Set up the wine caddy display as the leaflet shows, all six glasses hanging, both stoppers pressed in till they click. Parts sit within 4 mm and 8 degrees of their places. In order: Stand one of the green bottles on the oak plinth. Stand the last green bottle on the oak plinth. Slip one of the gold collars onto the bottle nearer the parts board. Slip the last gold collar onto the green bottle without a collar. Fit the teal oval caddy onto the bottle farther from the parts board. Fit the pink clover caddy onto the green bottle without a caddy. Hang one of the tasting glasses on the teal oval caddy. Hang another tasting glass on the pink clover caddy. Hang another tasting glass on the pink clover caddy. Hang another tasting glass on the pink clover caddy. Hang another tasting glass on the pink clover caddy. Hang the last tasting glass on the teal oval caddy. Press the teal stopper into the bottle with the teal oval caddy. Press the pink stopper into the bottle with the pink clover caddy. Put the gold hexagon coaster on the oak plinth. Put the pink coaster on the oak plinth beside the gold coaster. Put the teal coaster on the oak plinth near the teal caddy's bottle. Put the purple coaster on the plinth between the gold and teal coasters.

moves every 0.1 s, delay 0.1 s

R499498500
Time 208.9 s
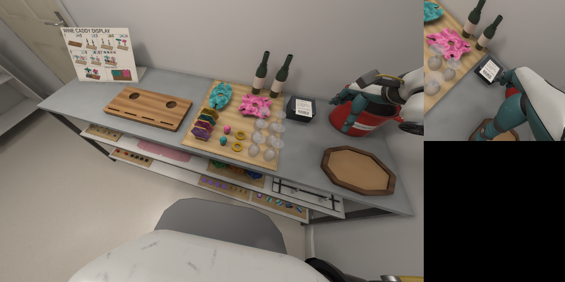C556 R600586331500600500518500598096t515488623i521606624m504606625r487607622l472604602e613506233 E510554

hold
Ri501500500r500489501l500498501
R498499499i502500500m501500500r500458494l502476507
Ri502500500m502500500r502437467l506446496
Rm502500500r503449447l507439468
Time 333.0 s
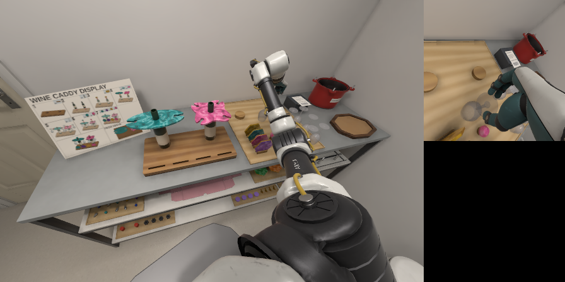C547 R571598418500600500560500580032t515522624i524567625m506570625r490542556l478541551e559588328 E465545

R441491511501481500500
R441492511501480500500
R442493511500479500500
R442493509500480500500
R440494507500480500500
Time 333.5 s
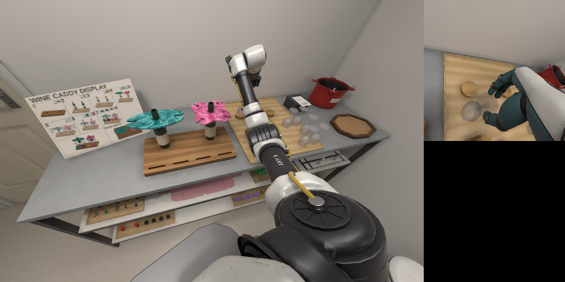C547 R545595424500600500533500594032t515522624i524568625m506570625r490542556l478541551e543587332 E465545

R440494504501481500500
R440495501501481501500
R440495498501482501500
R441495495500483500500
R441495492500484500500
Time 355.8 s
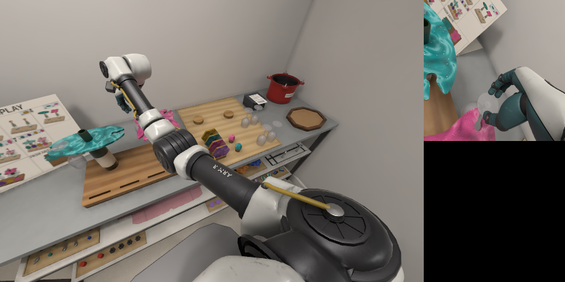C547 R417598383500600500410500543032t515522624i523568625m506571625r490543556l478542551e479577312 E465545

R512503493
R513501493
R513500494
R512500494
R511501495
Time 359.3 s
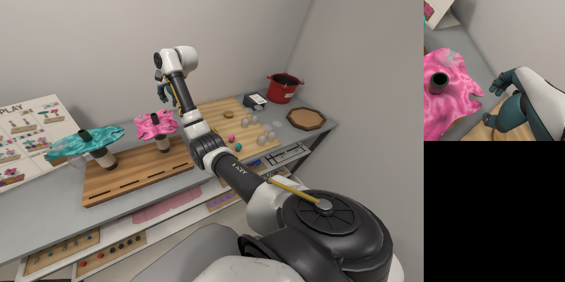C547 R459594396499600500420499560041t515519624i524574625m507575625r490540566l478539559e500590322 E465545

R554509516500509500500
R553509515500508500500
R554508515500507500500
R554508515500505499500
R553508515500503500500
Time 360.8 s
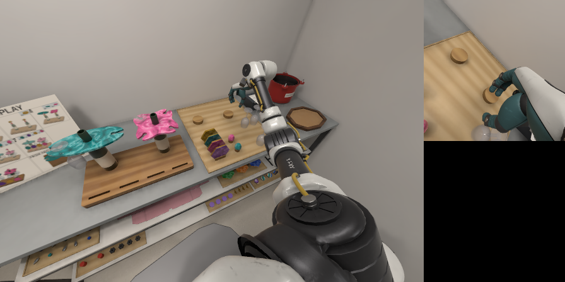C547 R542609421500600500439500579041t515519624i524574625m507575625r490540566l478539559e561587327 E465545

R538505510500504500500
R530504507500503500500
R523502505500503499500
R513500502
hold
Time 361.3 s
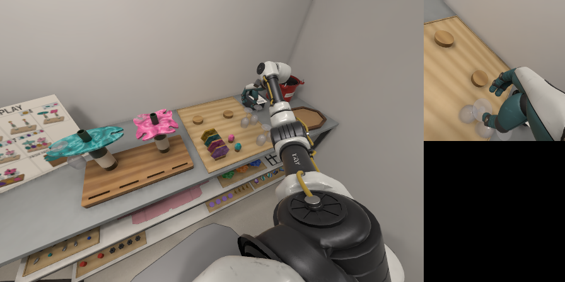C547 R556612425500600500443500582041t515519624i524574625m507575625r490540566l478539559e563582329 E465545

R500498498501500500500
hold
hold
hold
R499504498
R500510497
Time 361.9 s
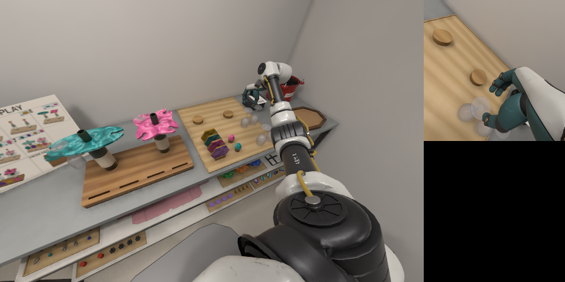C547 R556612425500600500443500582041t515519624i524574625m507575625r490540566l478539559e563582329 E465545

R500514497
R500513497
R499510498
R499507498
R499503498
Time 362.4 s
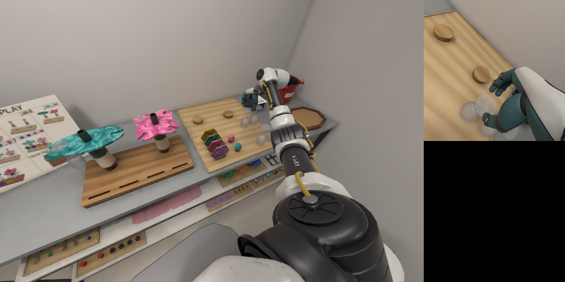C547 R556619425500600500443500582041t515519624i524574625m507575625r490540566l478539559e563584328 E465545

hold
hold
hold
Rt500510500i500490500m500495500
hold
Rt500504500i500495500m500495500
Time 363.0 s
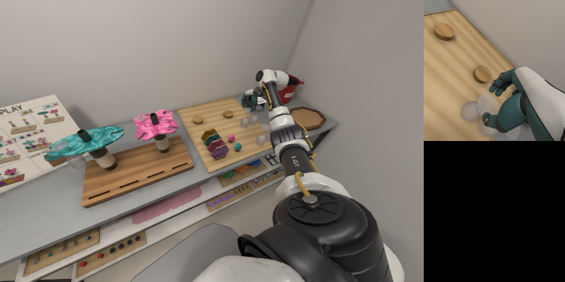C547 R556620425500600500443500582034t515522624i524570625m507572625r490540566l478539559e563585328 E465545

Rm500499500
Rt501506499i499497499m500497499r500500499l501500499
Rt501511498i499496499m500495498r500500497l501500497
Ri499495499
Rr500500497
Rr500500497l501501497
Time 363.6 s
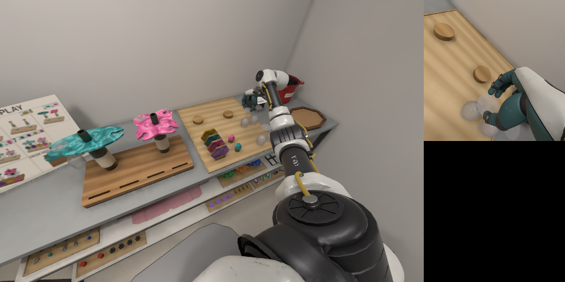C547 R556620425500600500443500582032t515523625i524568625m507571626r490540564l479539557e563585328 E465545

hold
Rr500500497
R500498498r500500497l500500498
R498492497
R494484496
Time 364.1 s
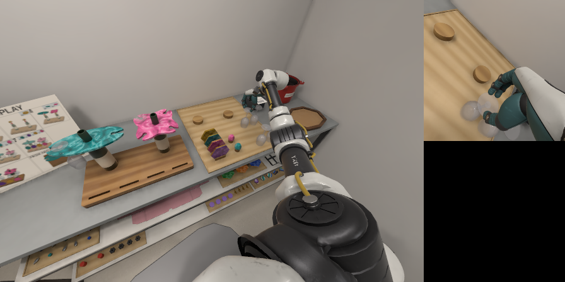C547 R556620425500600500443500582032t514523625i524568625m507571626r490540559l479540553e563585328 E465545

R484478494r500501498l500501499
R473476491
R460476489
R452477487r499501499l500501499
R448479486
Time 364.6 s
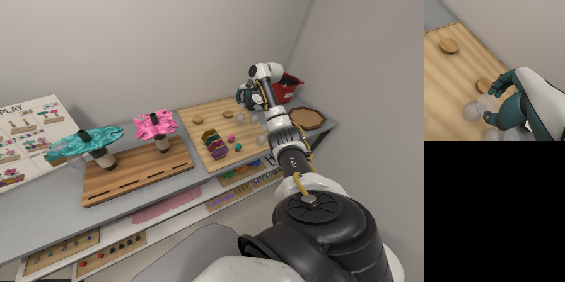C547 R541609422500600500443500582032t514523625i524568625m507571625r490541557l479541552e560588327 E465545

R447482486
R446484485r500502499
R446486485
R446487485
R446489485
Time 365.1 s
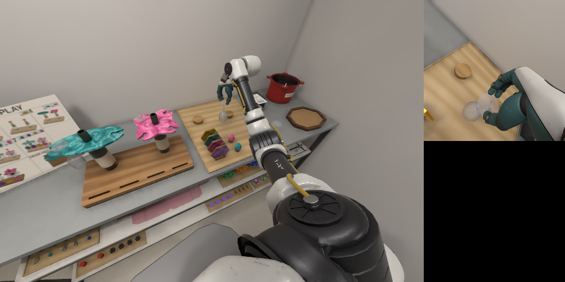C547 R515602415500600500443500582032t514523625i524568625m507571625r490543556l478541551e544593328 E465545

R445489485
R445489486
R445489486
R445490485
R445490485
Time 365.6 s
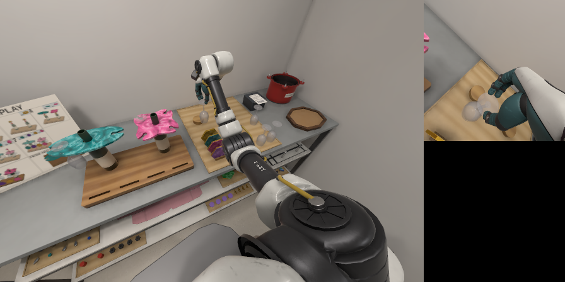C547 R490598410500600500443500582032t514523625i524568625m507571625r490543556l478541551e525594328 E465545

R445491485
R447494484
R449497483
R456499484
R463502485
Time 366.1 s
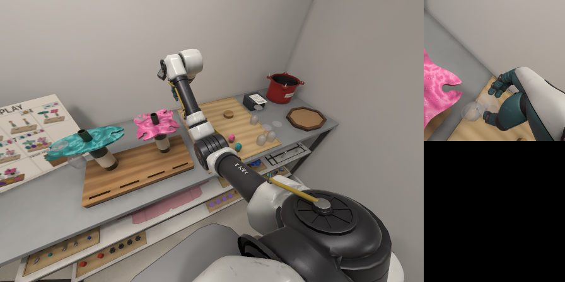C547 R464596403500600500443500582032t514523625i524568625m507571625r490543556l478541551e503592322 E465545

R471503488
R478502490
R487501494
hold
R499498498
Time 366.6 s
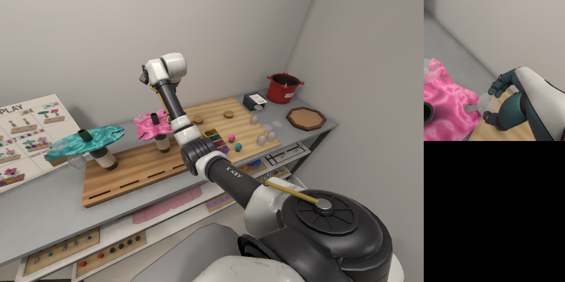C547 R453598399500600500443500582032t514523625i524568625m507571625r490543556l478541551e494591318 E465545

hold
R500498498500499500500
hold
hold
R498500495
R497501491
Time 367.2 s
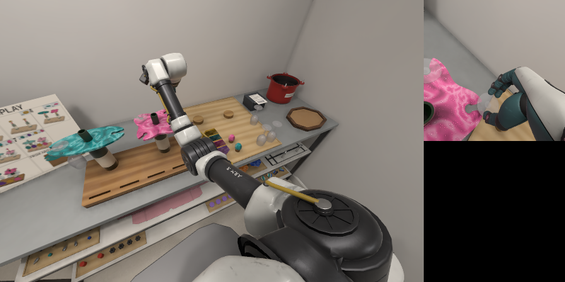C547 R453598398500600500443500582032t514523625i524568625m507571625r490543556l478541551e494591317 E465545

R496502487
R497501487
R496500487
R496500488
R496501489
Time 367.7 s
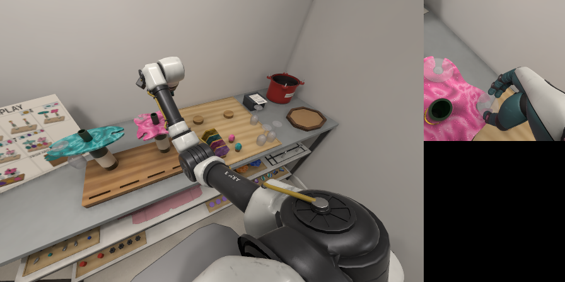C547 R451599393500600500443500582032t514523625i524568625m507571625r490543556l478541551e492594314 E465545

R497502491
R498500493
hold
hold
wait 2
Rt501508498i500498499m500497499r500499502l500500501
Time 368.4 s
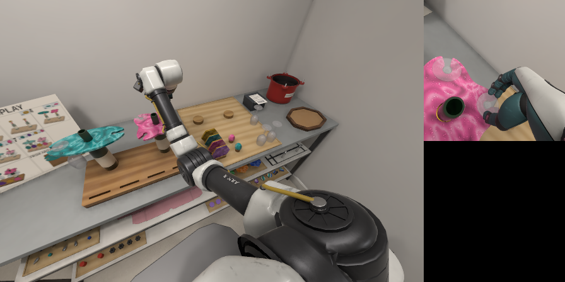C547 R450600391500600500443500582032t514523625i524568625m507571625r490543556l478541551e491596312 E465545

Rt501501499i500503499m500501499r500499504l500499503
Rt501497500i500506500m500503500r500497507l500499505
Rt500496500i500506500r500498508l500499504
hold
Ri500501500r500500502l500500502
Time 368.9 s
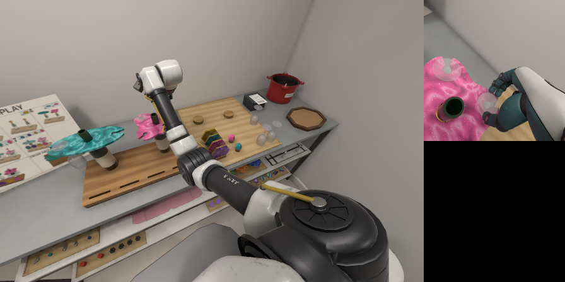C547 R450600391500600500443500582039t515520624i524574625m507574625r490540565l478540556e491596312 E465545

Rr500500501
hold
Rl501500501
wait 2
R500492499l500499501
R501486499
R505485500500502500500
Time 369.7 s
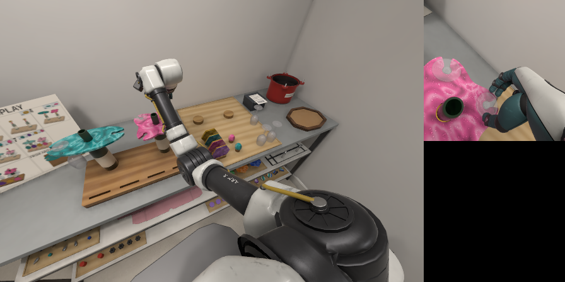C547 R450599391500600500443500582040t515519624i524574625m507574625r490540566l479540559e491596312 E465545

R512488502500505500500l501500501
R526489507500509500500
R538488511501513500500
R548492514501515500500
R554496516500515500500
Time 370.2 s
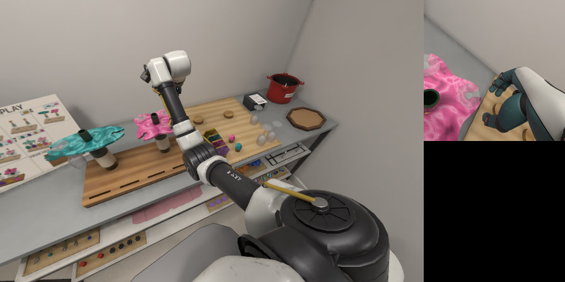C547 R462594394500600500455500589040t515519624i524574625m507574625r490540566l479539559e495595316 E465545

R556500518500515500500
R555504518500514500500
R556506518500513500500
R555507518500511500500
R556507518500509500500
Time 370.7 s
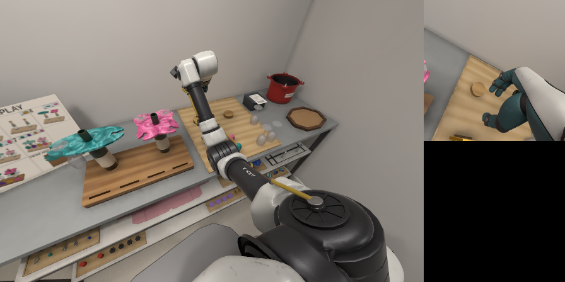C547 R490596404500600500477500597040t515519624i524574625m507574625r490540566l479539559e513599322 E465545

R556508518500508499500
R555508518500506499500
R555508518501504500500
R555508518
R555509517500501500500
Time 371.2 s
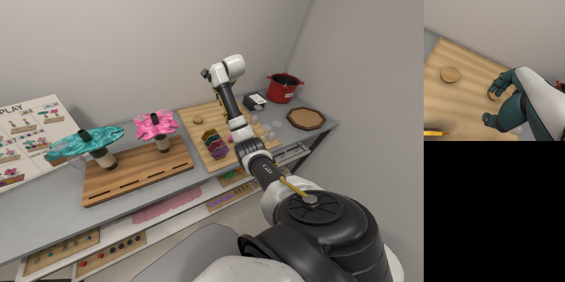C547 R517601413500600500488500599040t515519624i524574625m507574625r490540566l479539560e536598326 E465545

R555509517500501500500
R555509517
R555509517501501500500
R554509518
R554509518501502500500
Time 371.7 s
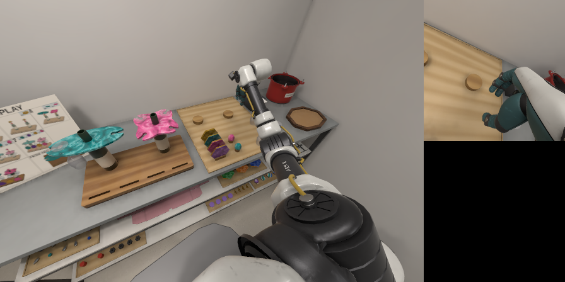C547 R545607422500600500489500599040t515519624i524574625m507574625r490540566l479539560e557593326 E465545

R552508517
R547507514
R540506512501501499500
R531504509
R523503506500501499500
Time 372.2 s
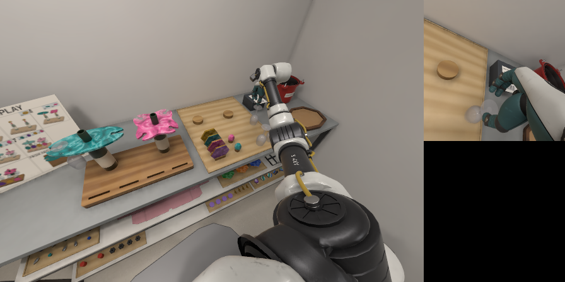C547 R570612431500600500491500600040t515519624i524574625m507574625r490540566l479539560e562582329 E465545

R512500503
R504499500
hold
hold
hold
hold
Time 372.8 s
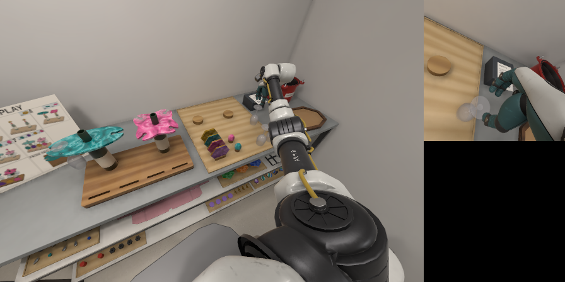C547 R573612432500600500492500600040t515519624i524574625m507574625r490540566l479539560e560579331 E465545

R499498497
hold
R499497496
hold
hold
hold
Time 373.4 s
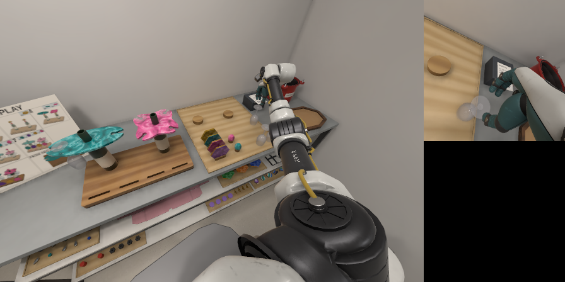C547 R573612432500600500492500600040t515519624i524574625m507574625r490540566l479539560e561580331 E465545

R499504498
R498510498
R498514498
R499513498
R499511497
R499508497
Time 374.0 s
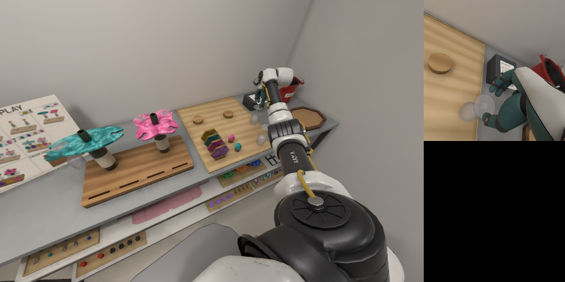C547 R573617432500600500492500600040t515519624i524574625m507574625r490540566l479539560e560581330 E465545

R499503497
hold
hold
Rt500505500i500491500m500495500
hold
